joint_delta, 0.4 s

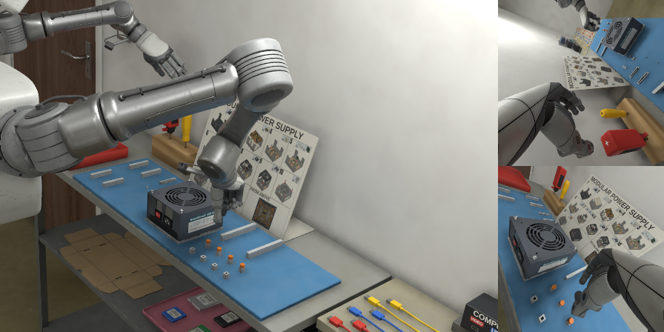R joints 107 59 -125 114 -134 25 -99, 567 -174 120, 0 1 -100, 88 48 0, 6, tips 17 35 122, 18 67 124, 7 47 81, -11 44 71. L joints 68 68 -51 78 111 -56 -79, 794 374 299, 57 2 -82, -8 100 -3, 61, tips 12 -12 134, 25 -89 136, 6 -90 136, -11 -91 131. Torso joints 782. Base. Camera -435 -1270 922, 64 65 -41, 74 -67 9

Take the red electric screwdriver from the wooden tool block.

R500500500501500501500501t500500500i500500500m500500500r500500499 L483468540408520470349499t500500500i500500500m500500500r500500500 B500500500
